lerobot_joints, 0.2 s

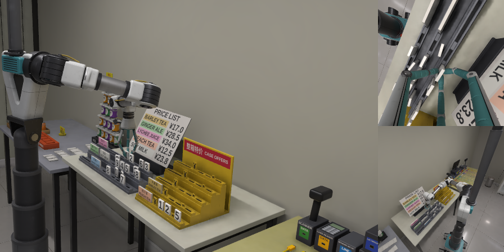R joints 73 40 -99 110 70 -77 89, 514 -124 115, 0 0 -100, 97 -26 0, 10, tips 0 -14 199, 9 6 199, -8 5 200. Torso joints 528. Base. Camera -898 -1525 774, 79 56 -24, 59 -80 6
{"j1.pos": 73.0, "j2.pos": 39.7, "j3.pos": -98.6, "j4.pos": 110.1, "j5.pos": 70.3, "j6.pos": -76.6, "j7.pos": 89.0, "grip.pos": 6, "thumb_x.pos": 0.0, "thumb_y.pos": -14.3, "thumb_z.pos": 199.5, "index_x.pos": 9.4, "index_y.pos": 5.6, "index_z.pos": 199.3, "middle_x.pos": -7.9, "middle_y.pos": 5.0, "middle_z.pos": 199.5, "t1.pos": 527.7, "forward.pos": 0.0, "left.pos": 0.0, "turn_left.pos": 0.0}

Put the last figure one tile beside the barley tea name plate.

{"j1.pos": 75.2, "j2.pos": 40.8, "j3.pos": -97.1, "j4.pos": 112.6, "j5.pos": 72.6, "j6.pos": -79.1, "j7.pos": 89.4, "grip.pos": 5, "thumb_x.pos": 0.0, "thumb_y.pos": -13.7, "thumb_z.pos": 199.2, "index_x.pos": 11.9, "index_y.pos": 6.4, "index_z.pos": 199.3, "middle_x.pos": -4.7, "middle_y.pos": 2.5, "middle_z.pos": 199.4, "t1.pos": 527.8, "forward.pos": 0.0, "left.pos": -0.2, "turn_left.pos": 0.0}
